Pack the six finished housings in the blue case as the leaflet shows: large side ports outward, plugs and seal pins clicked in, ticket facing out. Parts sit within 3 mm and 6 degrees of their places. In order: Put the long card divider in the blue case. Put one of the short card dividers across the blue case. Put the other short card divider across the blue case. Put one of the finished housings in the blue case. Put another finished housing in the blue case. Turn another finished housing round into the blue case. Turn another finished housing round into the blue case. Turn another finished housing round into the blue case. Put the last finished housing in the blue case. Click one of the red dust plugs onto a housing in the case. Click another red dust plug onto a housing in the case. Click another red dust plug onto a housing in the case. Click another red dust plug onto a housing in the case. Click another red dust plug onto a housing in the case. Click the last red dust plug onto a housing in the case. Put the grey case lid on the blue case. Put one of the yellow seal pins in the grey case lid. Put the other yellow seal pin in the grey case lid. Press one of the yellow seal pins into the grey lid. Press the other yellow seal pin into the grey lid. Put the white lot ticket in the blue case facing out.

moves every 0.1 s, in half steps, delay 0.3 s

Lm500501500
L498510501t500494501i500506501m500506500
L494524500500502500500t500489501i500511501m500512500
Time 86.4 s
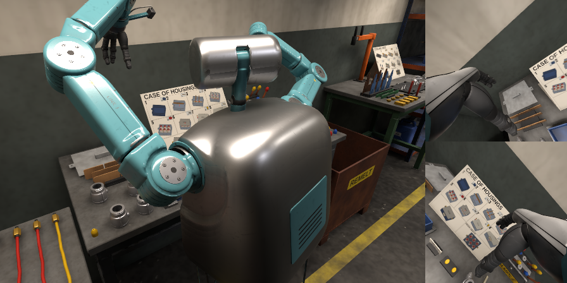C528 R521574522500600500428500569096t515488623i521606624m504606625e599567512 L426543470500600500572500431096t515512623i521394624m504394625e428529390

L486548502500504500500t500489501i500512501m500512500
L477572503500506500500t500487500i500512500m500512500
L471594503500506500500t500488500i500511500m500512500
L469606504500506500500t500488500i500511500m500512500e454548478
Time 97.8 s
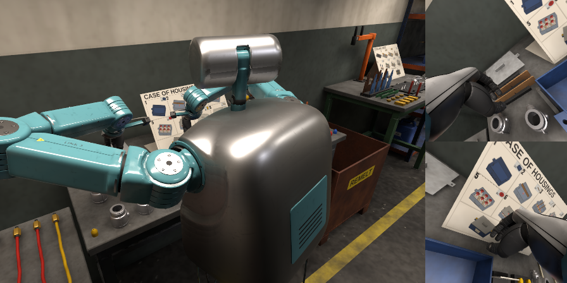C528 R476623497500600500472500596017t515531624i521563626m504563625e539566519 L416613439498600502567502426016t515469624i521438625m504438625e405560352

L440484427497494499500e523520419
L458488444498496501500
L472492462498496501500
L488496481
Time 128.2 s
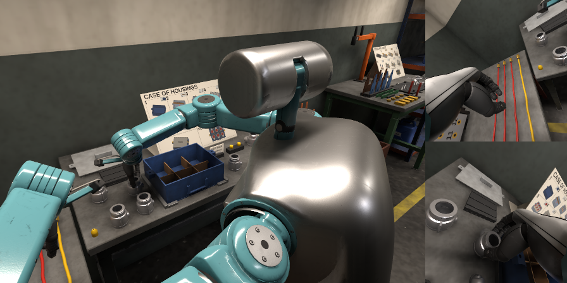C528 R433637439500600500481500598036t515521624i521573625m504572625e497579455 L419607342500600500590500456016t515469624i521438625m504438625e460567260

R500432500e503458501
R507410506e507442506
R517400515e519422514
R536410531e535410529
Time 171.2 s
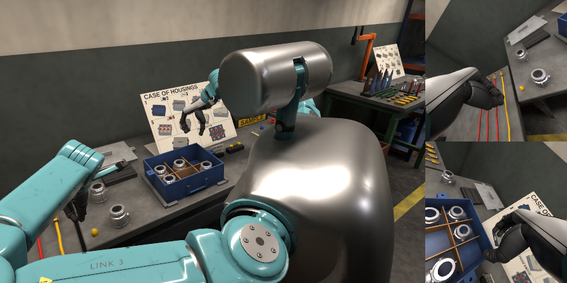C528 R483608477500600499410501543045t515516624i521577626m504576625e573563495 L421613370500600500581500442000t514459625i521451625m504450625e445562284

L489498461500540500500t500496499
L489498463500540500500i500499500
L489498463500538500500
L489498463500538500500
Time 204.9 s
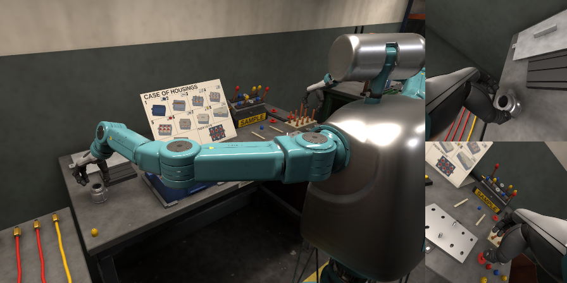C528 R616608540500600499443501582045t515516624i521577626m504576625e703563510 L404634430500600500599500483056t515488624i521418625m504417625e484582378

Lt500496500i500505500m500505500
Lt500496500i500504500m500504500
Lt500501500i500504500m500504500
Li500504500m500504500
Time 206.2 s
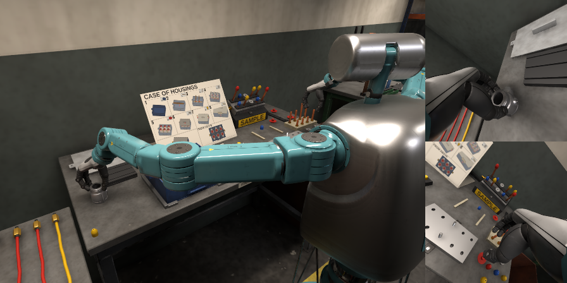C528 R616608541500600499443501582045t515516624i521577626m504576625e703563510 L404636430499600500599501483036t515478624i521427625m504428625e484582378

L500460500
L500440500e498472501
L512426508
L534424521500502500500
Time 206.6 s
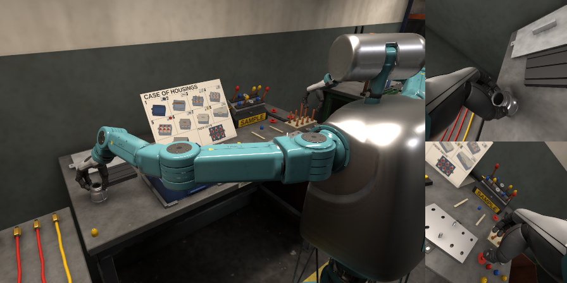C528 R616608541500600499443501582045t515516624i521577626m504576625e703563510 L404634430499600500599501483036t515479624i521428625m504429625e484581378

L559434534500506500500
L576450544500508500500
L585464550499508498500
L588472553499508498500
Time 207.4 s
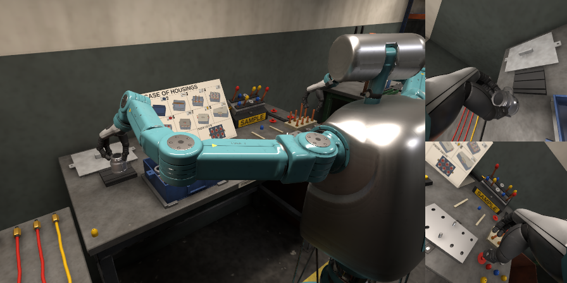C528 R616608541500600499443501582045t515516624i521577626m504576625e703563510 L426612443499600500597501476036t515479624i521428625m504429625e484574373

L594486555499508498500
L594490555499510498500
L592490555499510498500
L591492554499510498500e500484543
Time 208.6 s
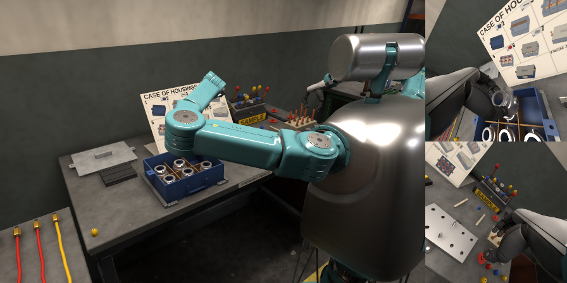C528 R616608541500600499443501582045t515516624i521577626m504576625e703563510 L482608476499600501591501458036t515479624i521428625m504429625e485568395

hold
hold
hold
L501512497503496501500
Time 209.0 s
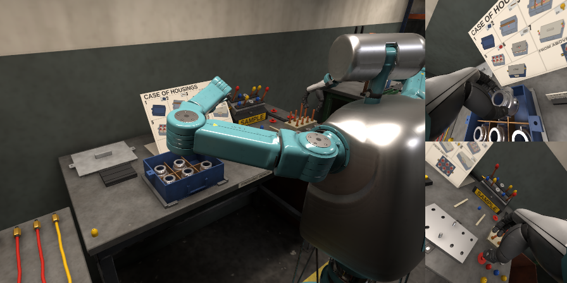C528 R616608540500600499443501582045t515516624i521577626m504576625e703563510 L484612477500600500590500457036t515479624i521428625m504429625e485569396

L500528496504492500500
L501554497
L500570500
L500578500e498528501
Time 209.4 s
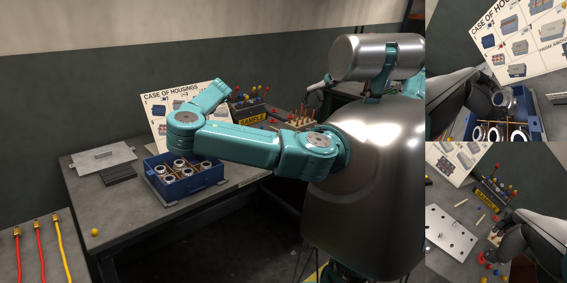C528 R616608541500600499443501582045t515516624i521577626m504576625e703563510 L484614477500600501591501458036t515479624i521428625m504429625e485570396

L500574500e498524501
L500558500
L500538500
L500516500
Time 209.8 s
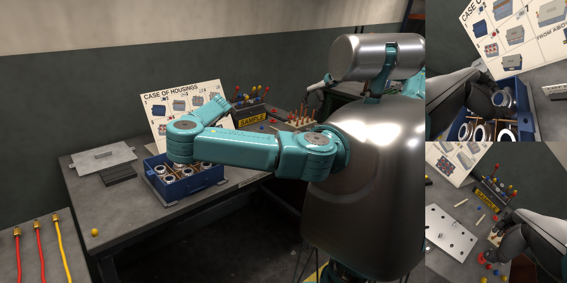C528 R616608541500600499443501582045t515516624i521577626m504576625e703563510 L484629477500600502592501460036t515479624i521428625m504429625e485576396

hold
L500502500
hold
hold
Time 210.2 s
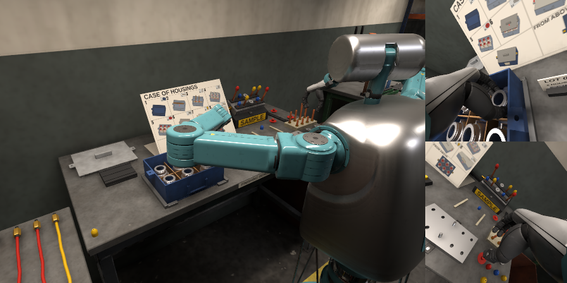C528 R616608540500600499443501582045t515516624i521577626m504576625e703563510 L484635477500600502592501460036t515479624i521428625m504429625e484579396

L500500500t501488498i500508498m500504499
Lt499500500i500501500m500501500
Lt500501500i500499500m500499500
L500498500t500501500i500498500m500498500
Lt500501500i500498500m500497500
L500496500t500502500i500497500m500497500
L500486500t500503500m500497500
L501472502
L507450501500502500500t501501500
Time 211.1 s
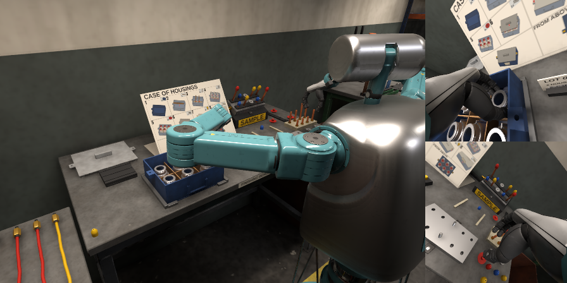C528 R616608541500600499443501582045t515516624i521577626m504576625e703563510 L484635477500600502592501460041t514482624i521426625m504426625e484579396

L521436504500506500500t501496500i500503500m500503500
L553446513500514500500t501490500i500505500m500508500e505474517
L584466522500520500500t500489500i500505500m500505500e511474537
L601484526498524501500t500495500i500505500m500505500
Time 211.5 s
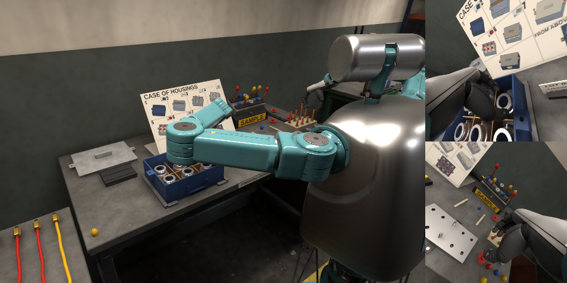C528 R616608541500600499443501582045t515516624i521577626m504576625e703563510 L486626477500600502591501458045t515484624i521424625m504424625e485575396

L606494526498526501500t500496500i500505500m500504500
L606504526498526501500i500502500m500501500
L606508526500526500500t501490497i500506498m500503499
L606512526499528498500t500498500i500502500m500501500e528498564
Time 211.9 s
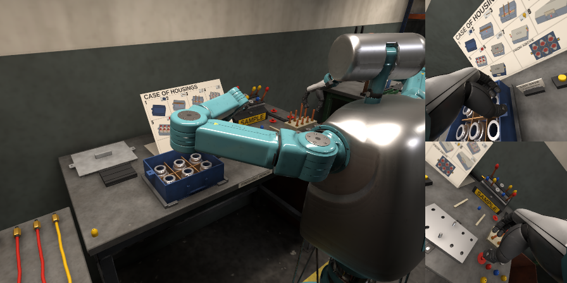C528 R616608541500600499443501582045t515516624i521577626m504576625e703563510 L503621482499600502584501446030t515475625i521430625m504430625e486572402

L603514525499526498500t500492498i500507499m500504499e529494561
L601522526500526500500t499504501i500499501m500500501
L599528525500526500500
L586536521497522499500m500499501
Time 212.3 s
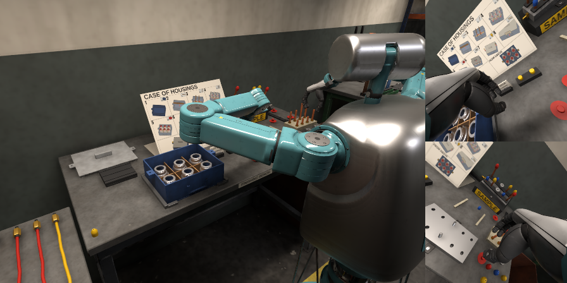C528 R616608541500600499443501583045t515516624i521577626m504576625e703563510 L528623488500600501571501429020t516469624i521435625m504434625e492572418

L570542517499518498500
L541542511
L517534504500504500500
L503518501
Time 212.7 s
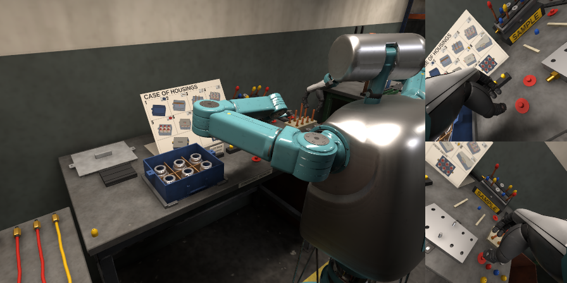C528 R616608541500600499443501582045t515516624i521577626m504576625e703563510 L544629492500600500559500419023t515472624i521434625m504433626e498574428

L500506500
hold
hold
L500510500
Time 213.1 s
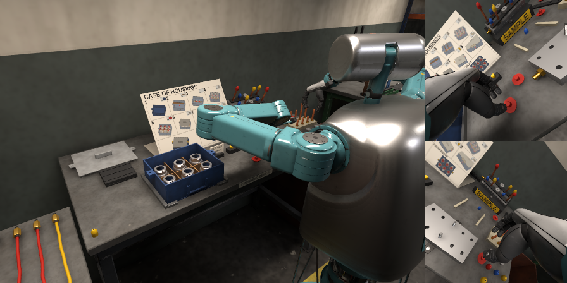C528 R616608541500600499443501582045t515516624i521577626m504576625e703563510 L548635493500600500557500418024t515473624i521434625m504434626e501579432

L500520500e500506500
L500534500e501512502
L500542500t500497500i500503500m500503500
L500538500t500495500i500505500m500506500
L498526501i500505500
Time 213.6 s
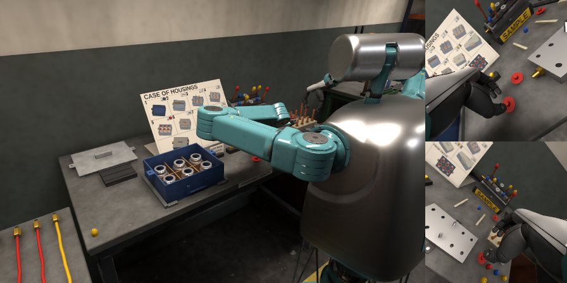C528 R616608541500600499443501582045t515516624i521577626m504576625e703563510 L548638493500600500557500418024t515473624i521434625m504434626e501579432

L499514498t500496500i500505500m500506500
Lt500496500i500505500m500506500
L500502500i500505500m500506500
Lt500496500i500506500m500506500
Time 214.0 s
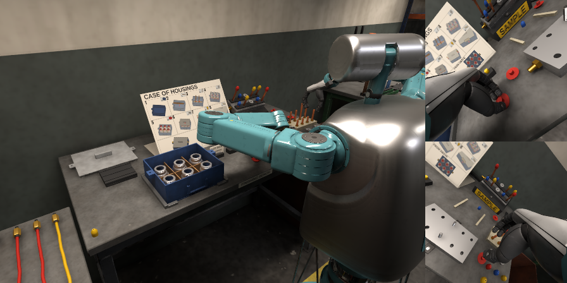C528 R616608540500600499443501582045t515516624i521577626m504576625e703563510 L548645493500600500557500418015t515468624i521438625m504439626e501583433

Lt500501500i500506500m500506500
Lt501497499i500502499m500501499
Lt501490497i499505497m500502498
Lt502483494i499507496m500503497
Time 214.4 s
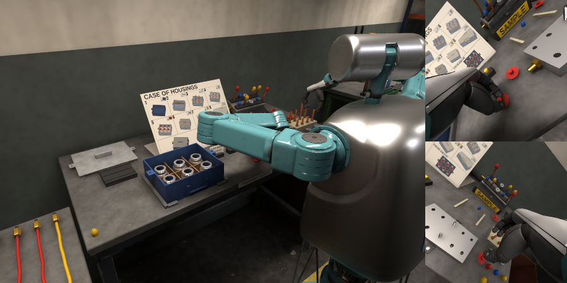C528 R616608540500600499443501582045t515516624i521577626m504576625e703563510 L548645493500600500557500418008t515467625i521444626m504445626e501584433

Lt502482494i499509496
Lt502484495m501505498
Li499510496
L498494501
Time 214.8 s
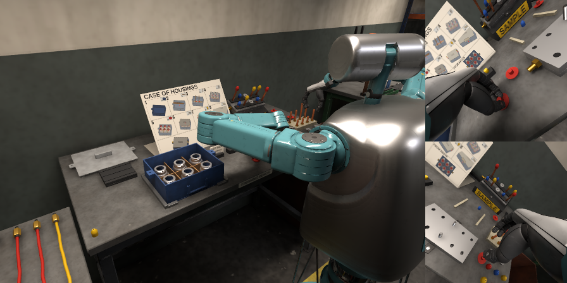C528 R616608540500600499443501582045t515516624i521577626m504576625e703563510 L548645493500600500557500418005t515465624i521444625m504446625e501584433

L498480501
L500456500
L502432499e493458494
L485422491e483450479
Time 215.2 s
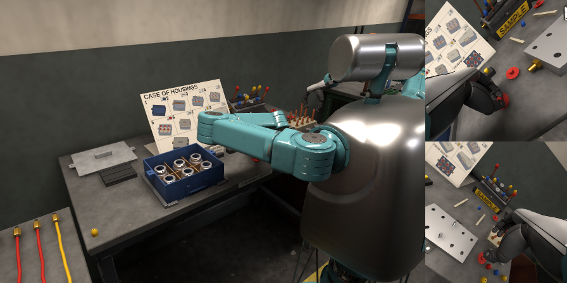C528 R616608541500600499443501582045t515516624i521577626m504576625e703563510 L548644493500600500557500418005t515465624i521444625m504446625e501584433

L456428472e465456452
L429444458e449468423
L414458449e444482404
L408468445e448490394
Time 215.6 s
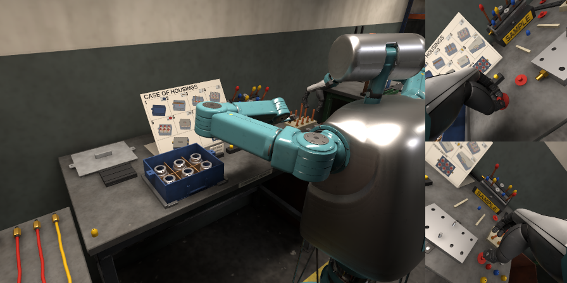C528 R616608541500600499443501582045t515516624i521577626m504576625e703563510 L544629490500600500557501418005t515465624i521444625m504446625e498574428

L408476443e457494388
L408480443e467496386
L408484443
L406486443
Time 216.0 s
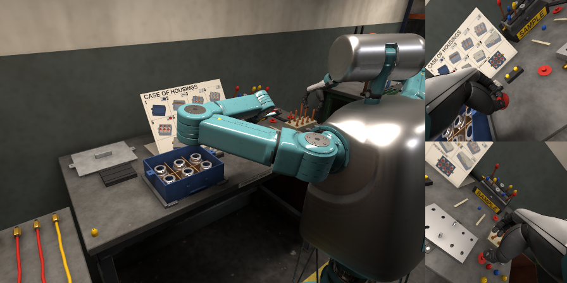C528 R616608541500600499443501582045t515516624i521577626m504576625e703563510 L525621479500600501557500418005t515465624i521444625m504446625e487571406

L403486442
L405488442
L405492442
L405494442
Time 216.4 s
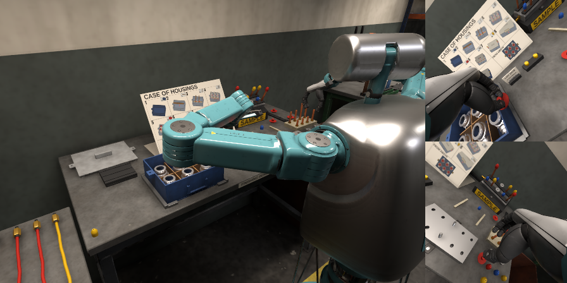C528 R616608541500600499443501582045t515516624i521577626m504576625e703563510 L506618467500600500557500418005t515465624i521444625m504446625e484573382

L405496442
L405500442
L405502442
L411510446
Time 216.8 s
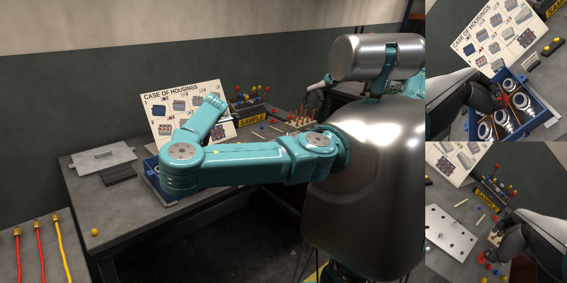C528 R616608541500600499443501582045t515516624i521577626m504576625e703563510 L488617456500600500557500418005t515465624i521444625m504446625e486576366

L419518451
L440526464
L469530482t501486495
L490526496
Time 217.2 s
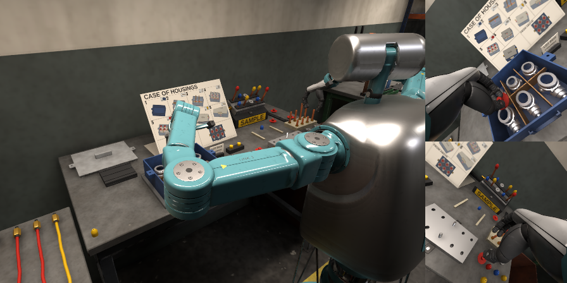C528 R616608540500600499443501582045t515516624i521577626m504576625e703563510 L467618443500600500557500418005t515465624i521444625m504446625e491578351

hold
L500502500
hold
hold
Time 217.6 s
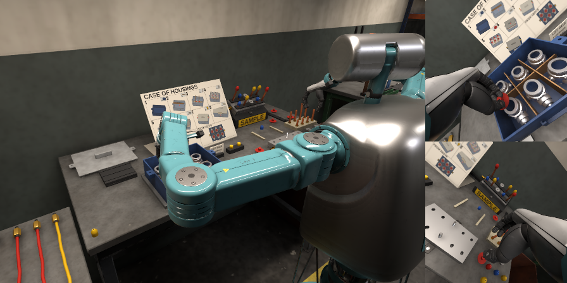C528 R616608541500600499443501582045t515516624i521577626m504576625e703563510 L463623440500600500557500418005t515465624i521444625m504446625e492579349

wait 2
L504510498
L507522497500502500500
L505530496
L501530497
L502530499
